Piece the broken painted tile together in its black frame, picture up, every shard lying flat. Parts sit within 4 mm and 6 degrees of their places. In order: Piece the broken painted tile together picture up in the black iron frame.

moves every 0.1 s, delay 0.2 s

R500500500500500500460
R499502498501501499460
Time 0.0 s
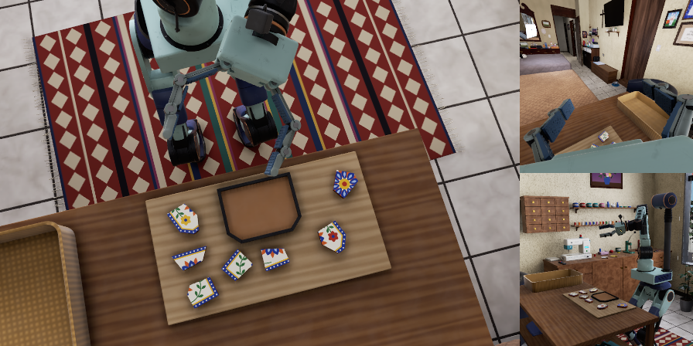C576 R481645290468516407409468526138e433607401

R498505495503503498460
R497510491507506496460
R495516486510509494460
R494521483511511493460
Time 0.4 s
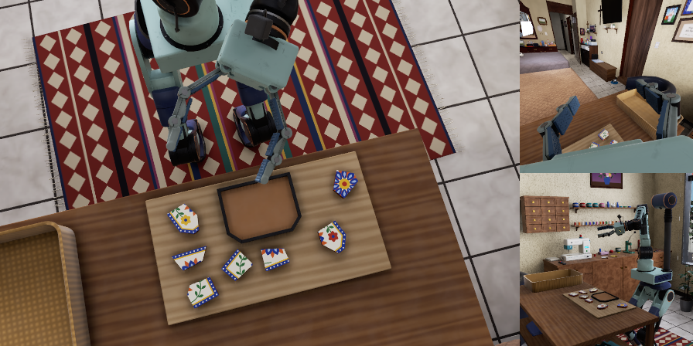C576 R480647288464522409409470529105e436606400

R494525483512512492474
R494529482511512491500
R494532481510511491500
R493535481510512491500
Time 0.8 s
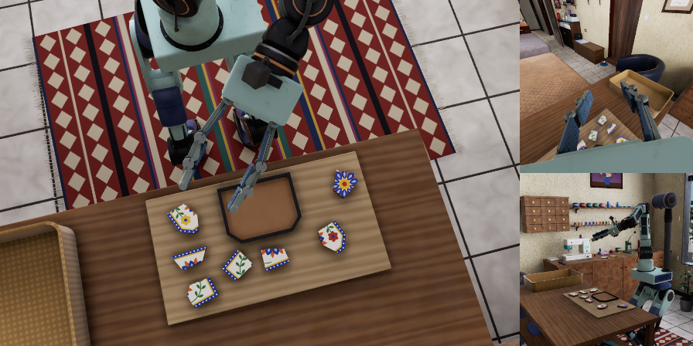C576 R477658280453541422412475540065e451605395

R493538480509513490500
R493542479507513490500
R492545478505513491500
R492546479504512491500
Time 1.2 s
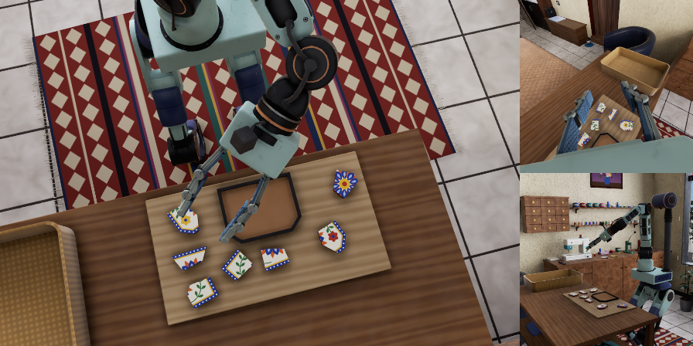C576 R474675271446558439418481554065e469607385

R493548479503512492500
R493548480501512493500
R494549480499511494500e531523468
R493548481498511496500
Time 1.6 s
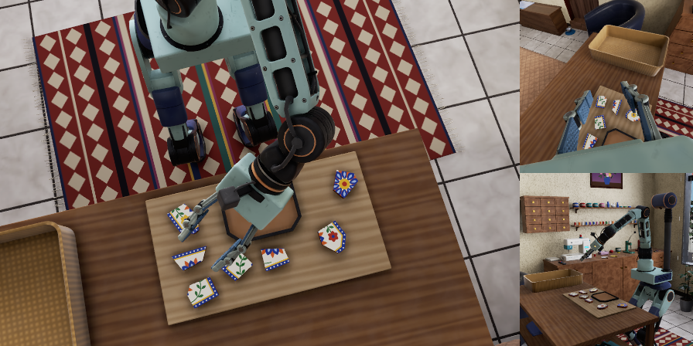C576 R470696261443567453429487569065e485614371

R493548482498511497500
R493549482497510497500
R494549482497509498500
R495550483497509499500
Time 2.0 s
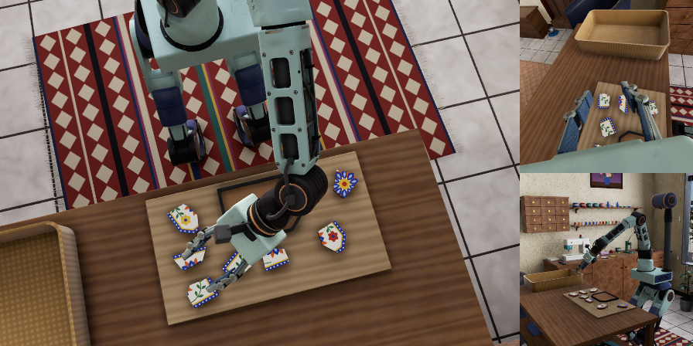C576 R467718253439569461441493580065e496627356

R495550484496509499500
R494548486496508500500
R495546487496507500500
R496538490497506500500
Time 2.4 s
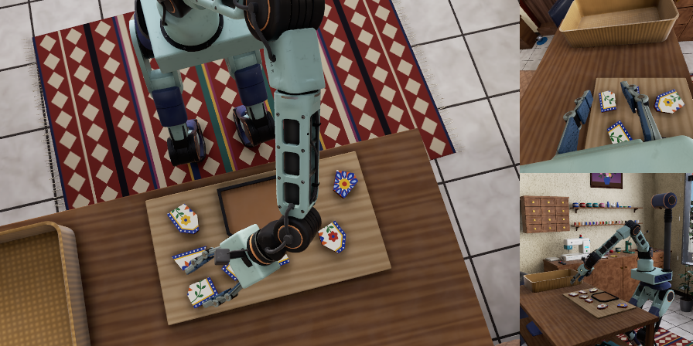C576 R464740246434567467453498588065e504644342

R498524494
R499511498
R500504500
hold
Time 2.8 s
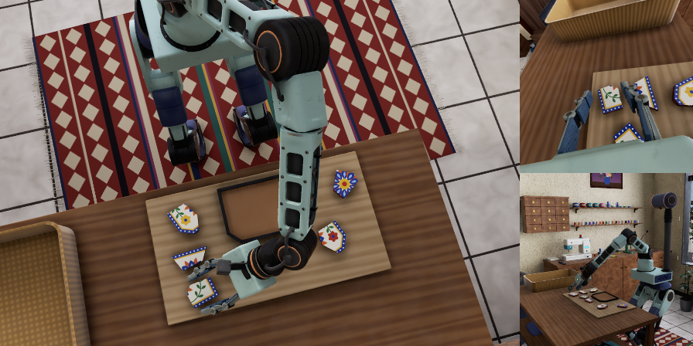C576 R463752243432566469458500591065e506654336

hold
R500500500
R499505500
R498511500
R498512500
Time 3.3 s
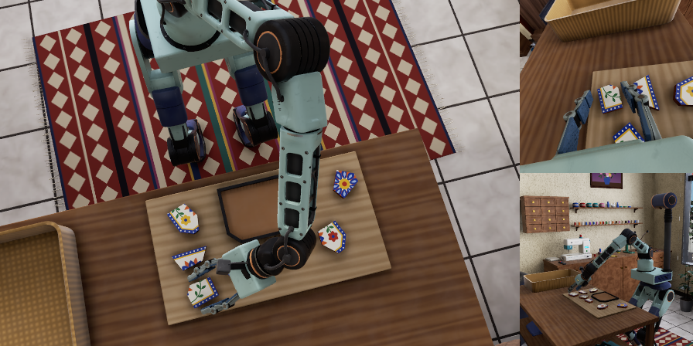C576 R463753243432567468458500591065e506654335

R499508500e506509499
R500505500e505506500
R500503500e501503498
R499502500500501500500e499502498
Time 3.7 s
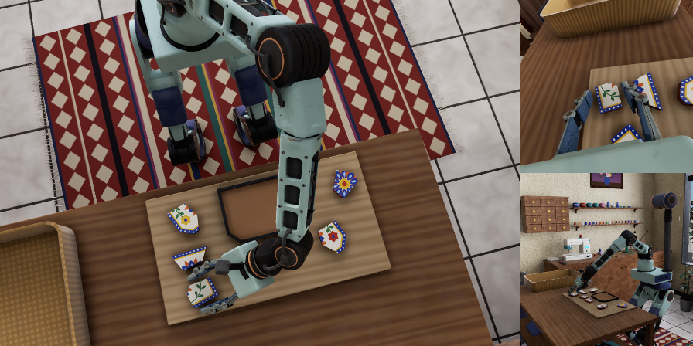C576 R462757243432566468458500591065e508658335

hold
hold
R500499500500500500470
hold
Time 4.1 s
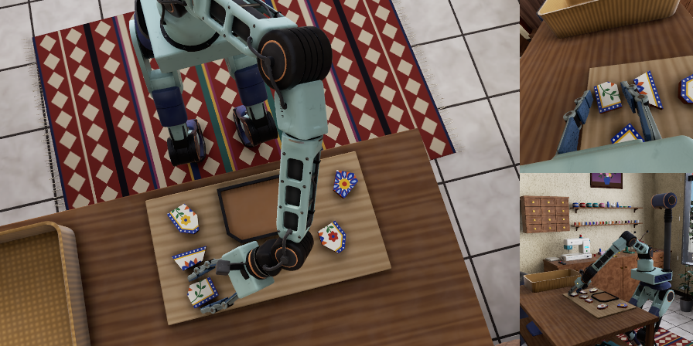C576 R462758243432566469458500591065e508658334

hold
hold
hold
hold
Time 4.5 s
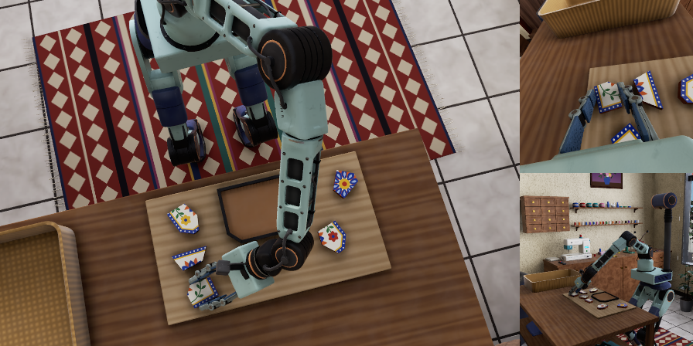C576 R462758243432566469458500591049e508658334

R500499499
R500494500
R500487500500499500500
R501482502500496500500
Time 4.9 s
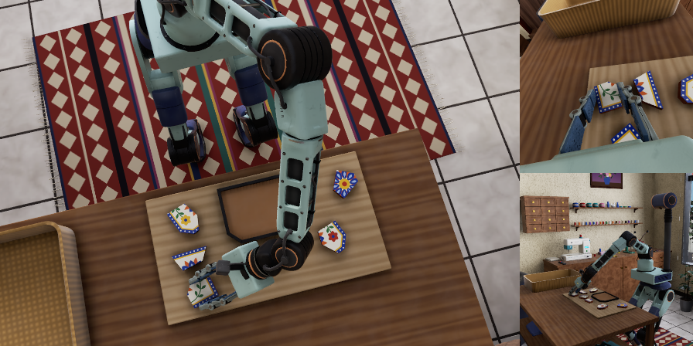C576 R462757242432566469458500591048e507657335

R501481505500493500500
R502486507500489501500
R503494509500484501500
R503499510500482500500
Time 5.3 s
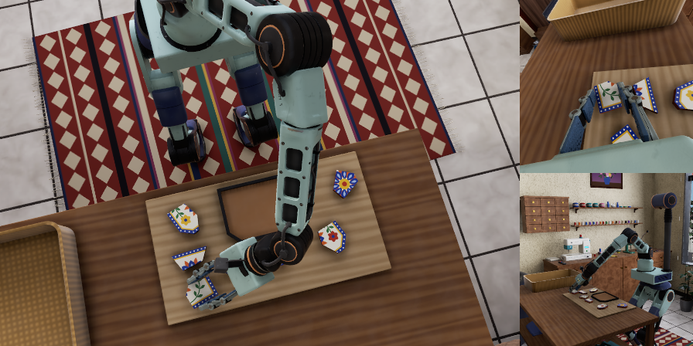C576 R463750244435566463451500587050e507649340

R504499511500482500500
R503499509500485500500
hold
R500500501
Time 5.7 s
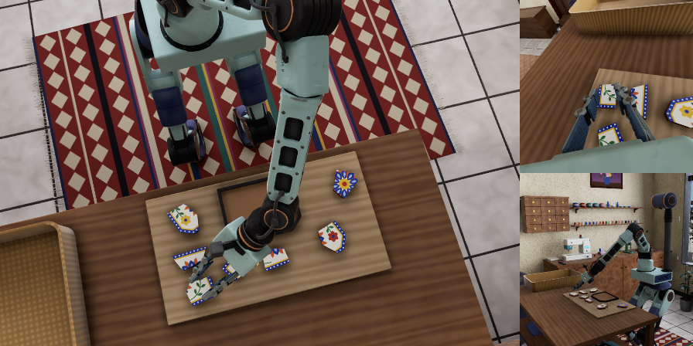C576 R464749248447566448430500571035e511643350

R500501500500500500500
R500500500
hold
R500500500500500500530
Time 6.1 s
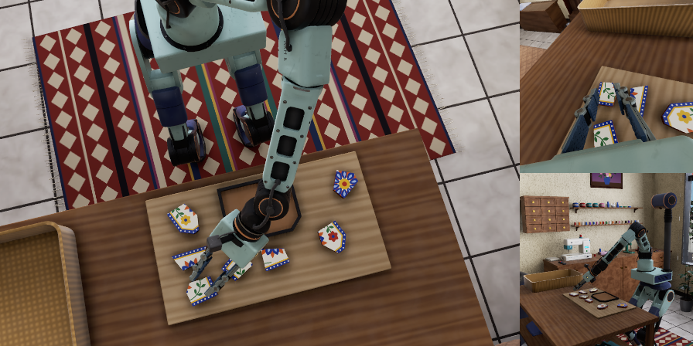C576 R464749249449566446427500568035e511643351

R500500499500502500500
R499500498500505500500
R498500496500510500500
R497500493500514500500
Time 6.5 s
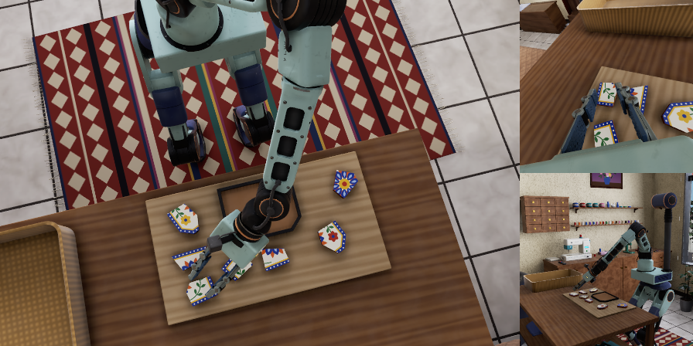C576 R464749249447566447429500571053e511643350

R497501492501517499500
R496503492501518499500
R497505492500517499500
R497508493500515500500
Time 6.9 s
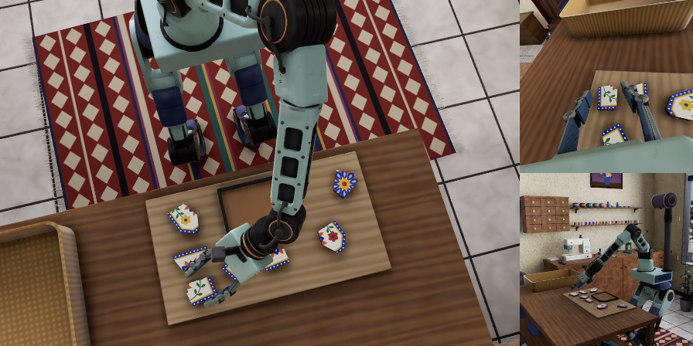C576 R463749245436567462449500586065e506648341

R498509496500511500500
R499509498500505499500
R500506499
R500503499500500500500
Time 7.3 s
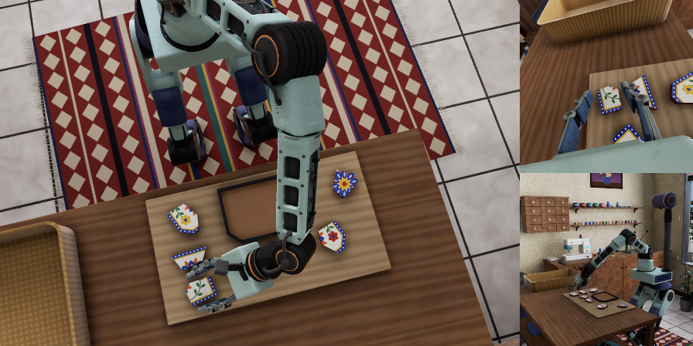C576 R462753243431567473464500593065e505655334

hold
hold
R499500500
R499506500
R499511500
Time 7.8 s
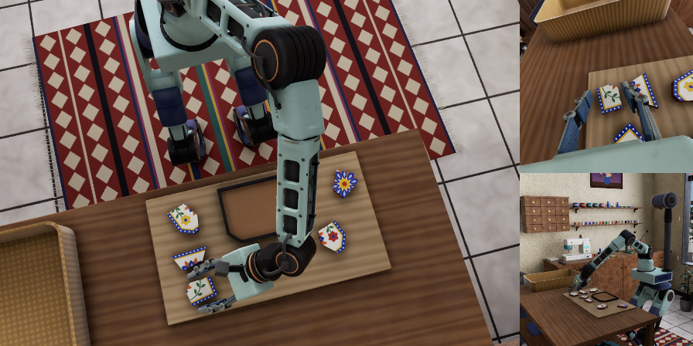C576 R462754243431567474464500593065e505656333

R500510500
R500505500
R500502500499500500500
hold
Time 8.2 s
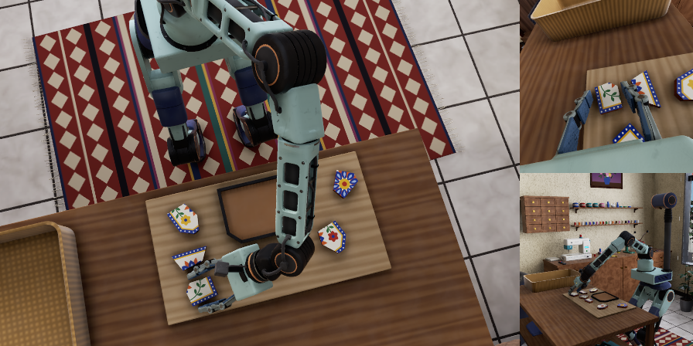C576 R462758243431567474464500593065e506658333

hold
R500499500500500500470
hold
hold
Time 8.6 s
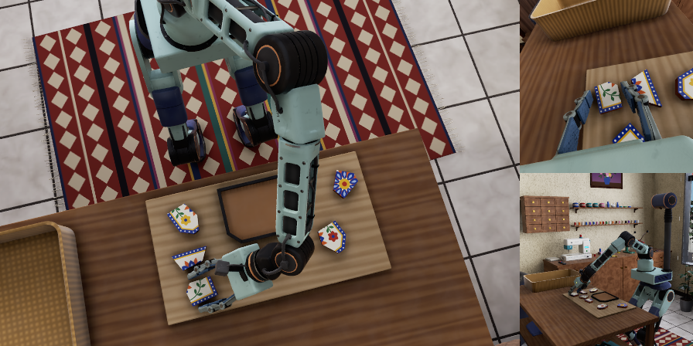C576 R462758243431567473464501593064e506658333

hold
hold
hold
R500499500
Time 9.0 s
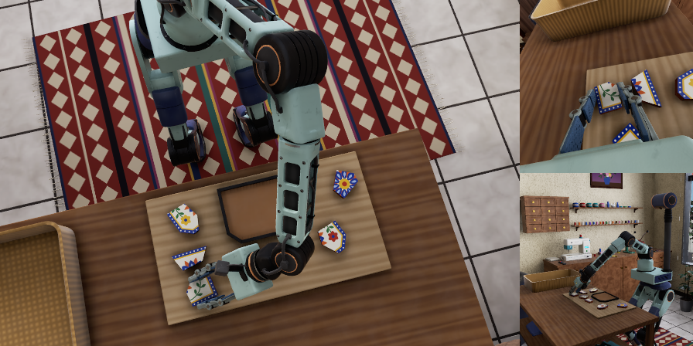C576 R462758243431567473464501593049e506658333

R500494500
R500488501
R501484502500496500500
R501483505500491500500
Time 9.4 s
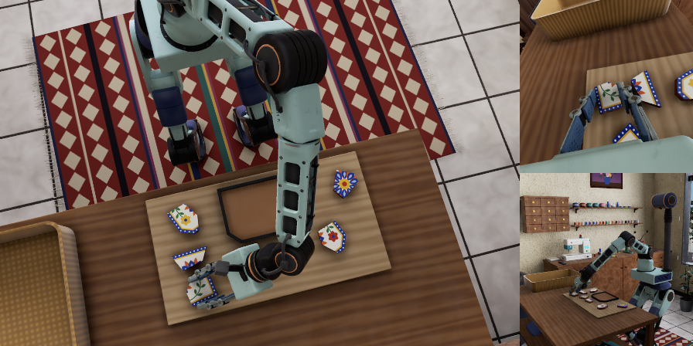C576 R462756243431567473464501593048e505657334

R502488508500487500500
R503495510500484501500
R503498510500482501500
R504498510500482500500
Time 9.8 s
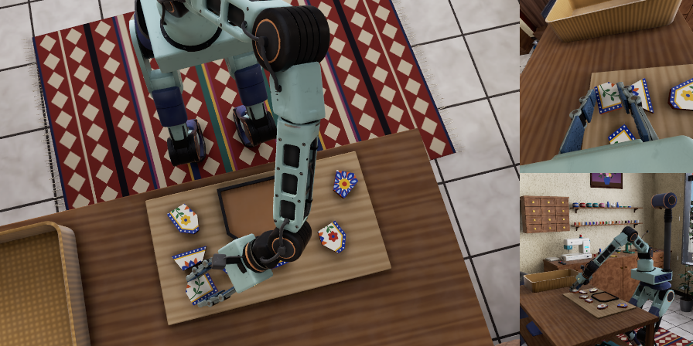C576 R462750246436567463450501587048e507647342

R504498510500482500500
R504499511500482500500
R504500511500482500500
R503500510500482501500
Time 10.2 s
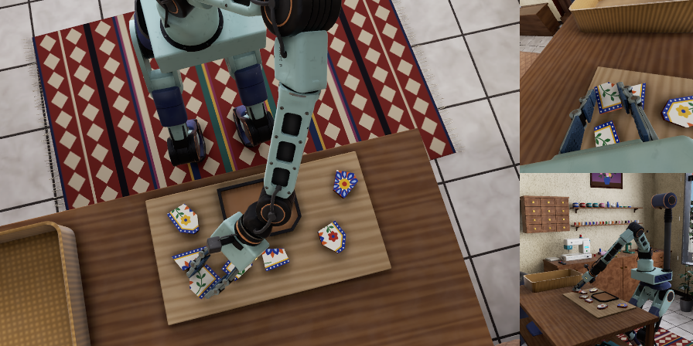C576 R464750250449567446427501569048e511642352

R503500510500482501500
R504500511500482500500e537536525
R505499511500482500500e529535519
R504498510500482500500
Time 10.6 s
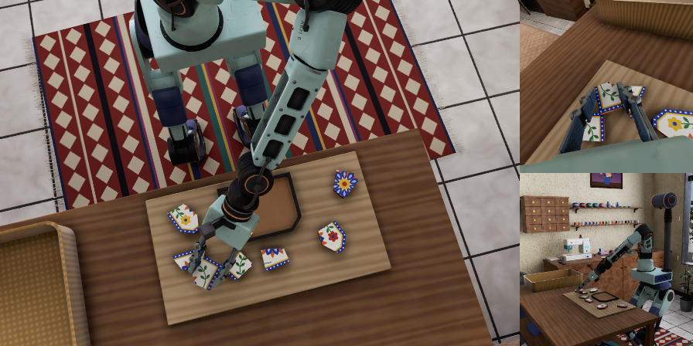C576 R466750255466568435411500546048e527652364

R505499510500482500500
R505500510500481500500
R504499510499481500500
R504499510499481500500
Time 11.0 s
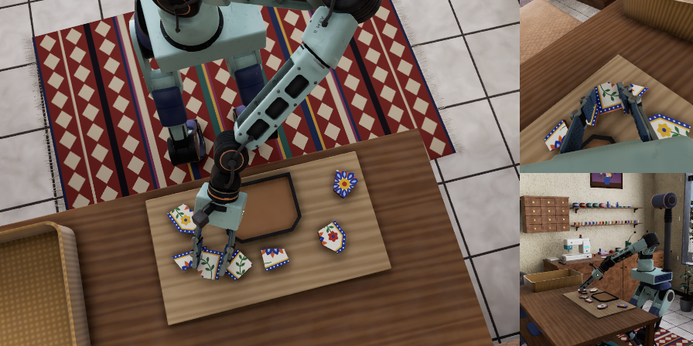C576 R468749260486568428402500519048e533664366

R504500511500481500500
R505500511501482500500
R504500511500482500500
R504500511500481500500
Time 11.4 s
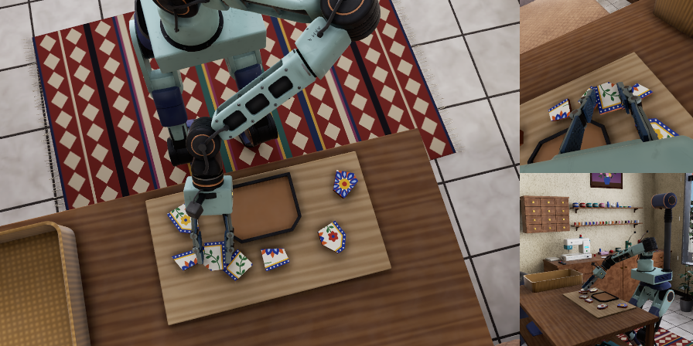C576 R469749265506568427400499491048e532668360

R504501511501481500500
R504500511501481500500
R504500511500481500500
R504500511500481499500e483507473
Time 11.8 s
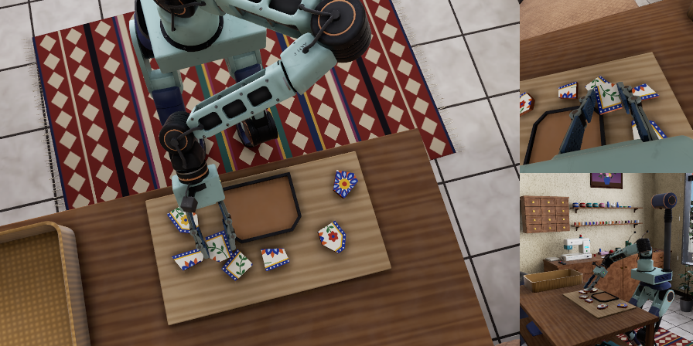C576 R471749271526568432407499463048e527669350

R504501512501481499500
R504501512501481500500
R504500512500481500500e477495478
R504500512500481500500e473480481
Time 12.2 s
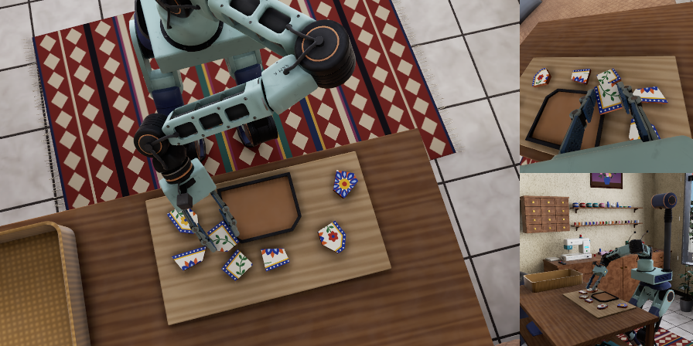C576 R473749276545568443421500438048e520672339

R504500511500482500500e471476484
R504501512500482500500e471476486
R504501512500482501500e471477489
R504500512500481501500e476484491
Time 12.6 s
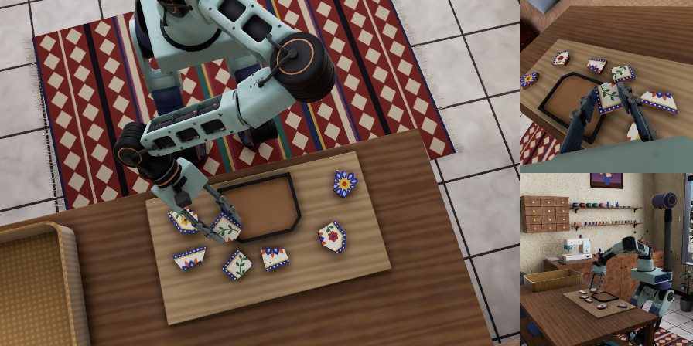C576 R475749281560568457442500418048e508663332

R504500512501481501500e478488492
R504500512501482500500e478485494
R503500512500482500500e477487494
R503501512500482500500e481489495
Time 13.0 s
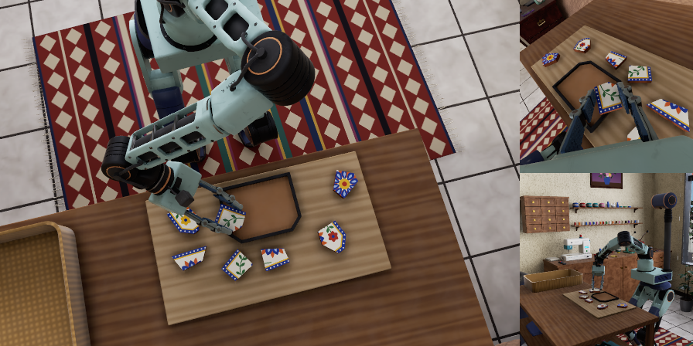C576 R477750287569569477468500405048e498656329

R504501512500481501500e483492496
R504501512500481501500e485493497
R503502511500483500500e486493498
R502503510500485500500e485494497
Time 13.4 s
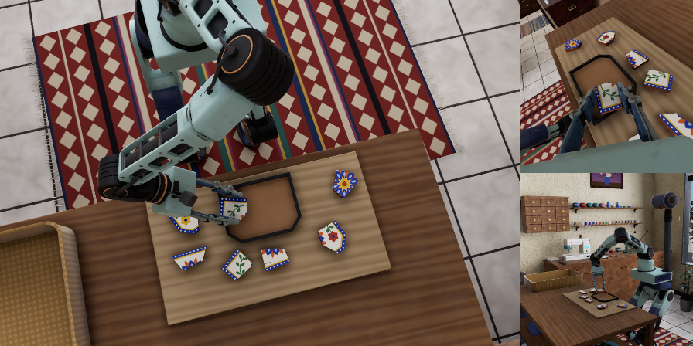C576 R478750292573569497496500400048e490651327

R502504507500490500500e489495498
R501504504500495501500e493497499
R501502502500498500500
hold
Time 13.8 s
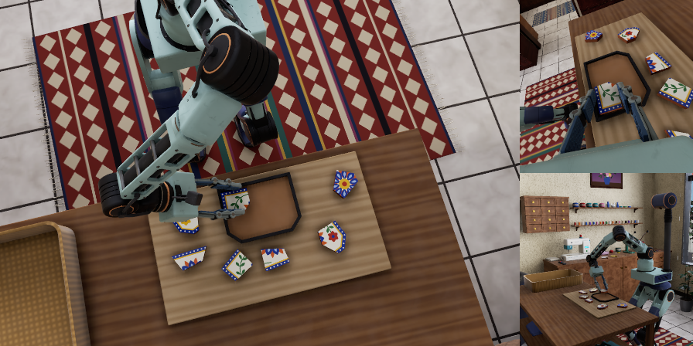C576 R479752296572569511516500401048e486649326

hold
R500502502
R500504503501499500500
R499506503501499499500
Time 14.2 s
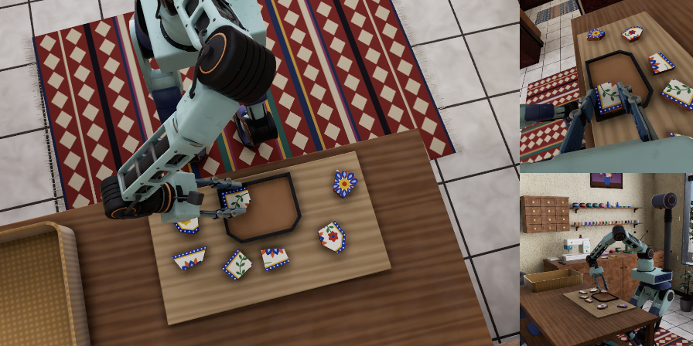C576 R479752296572569512517500401048e485649326

R499508502
R498506502501500500500
R497504502
R497503502
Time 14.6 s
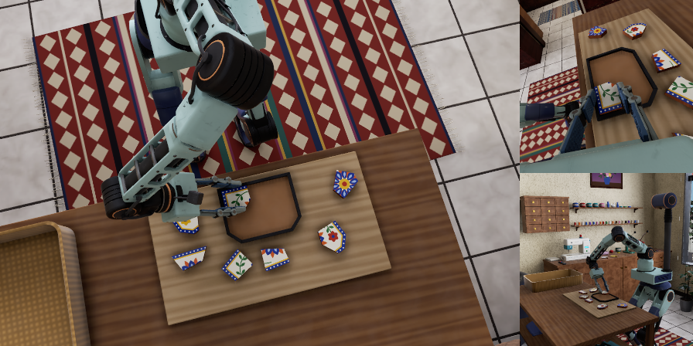C576 R479755297572568514518501402048e485651324

hold
hold
hold
R499501500500500500510
R499501500500500500507
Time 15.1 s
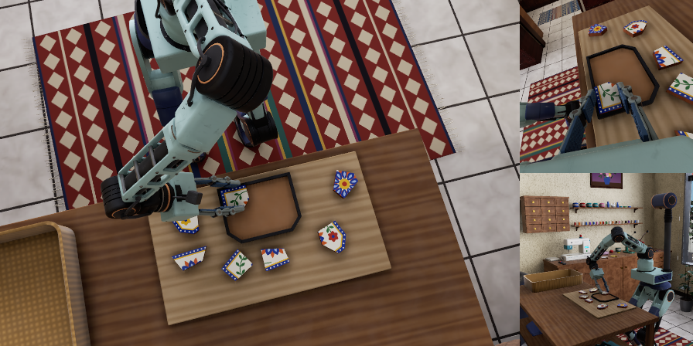C576 R478756298572568514517501402048e484652324

hold
hold
R501497500
R500493500
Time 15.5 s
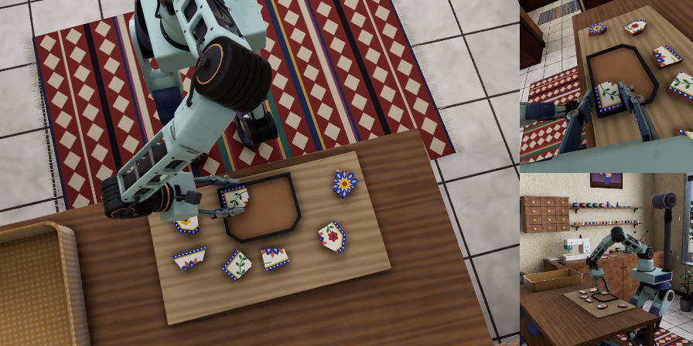C576 R478756298572568514517501402055e484652324

R500490499
R501489495500502500500
R502487487500506500518
R502485476500511500500e501492505
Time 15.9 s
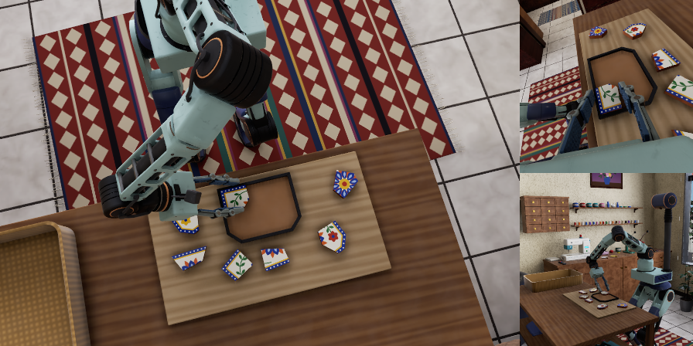C576 R478752297572568513516501401055e484649325

R503487468500515500500e502494505
R504491464500518500500e502495504
R504494461499519500500e502496504
R504498461499519500500e504498503
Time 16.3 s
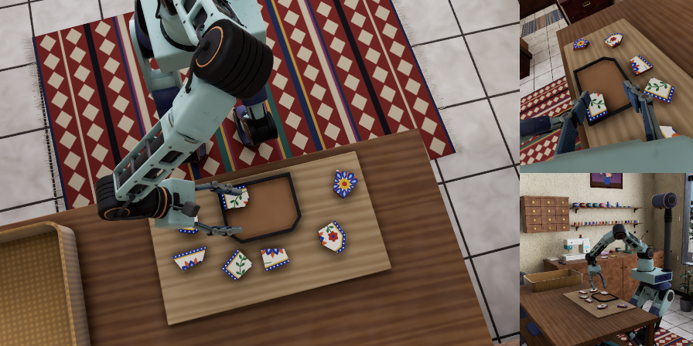C576 R479747284573568497495502400073e484646327

R504502462499519500500e505501502
R503505462499518500500e506503501
R503509464500517500500e507506499
R503514468500516501500
